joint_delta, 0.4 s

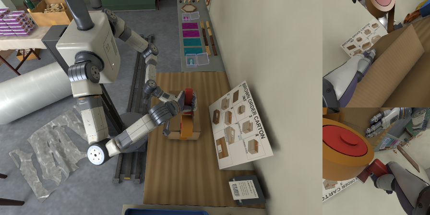R joints 12 51 4 118 -98 56 51, 572 -292 1135, 99 12 -9, -15 87 -46, 0, tips 43 70 96, 19 31 80, 5 29 77, -8 26 76, -18 29 80. L joints 42 10 -91 99 -18 -66 78, 463 -150 858, 39 -19 -90, -81 40 -43, 29, tips 52 -104 75, 27 -143 97, 4 -153 102, -18 -144 98, -40 -123 85. Torso joints 761. Base. Camera 428 -713 1719, -5 56 -82, 100 2 -5

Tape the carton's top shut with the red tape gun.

R585464376554335520631500t500515484i500500498m501501498r500500499l504495491 L504495499485543503483485t499499500i501506507m502512512r501504503l500501501 B500500500
